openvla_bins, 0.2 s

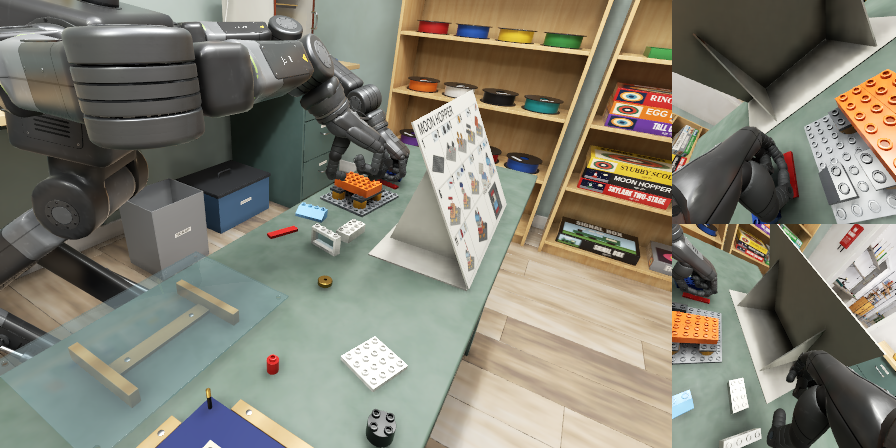R 38 -76 711, -7 87 48, 98 -2 19, 24, tips 17 19 106, 16 74 108, 6 43 74, -10 40 66, -22 39 59. L 142 -116 1060, -8 87 48, -88 -29 38, 0, tips 17 -40 106, 19 -51 107, 7 -44 68, -10 -41 61, -21 -40 55. Base. Camera 1173, 8 -87 -49

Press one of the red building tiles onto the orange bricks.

128 128 128 128 128 128 65 128 128 128 128 128 128 128 128 128 128 128 128 128 128 128 127 134 131 128 128 128 1 128 128 128 128 128 128 128 128 128 128 128 128 128 128 128 128 128 128
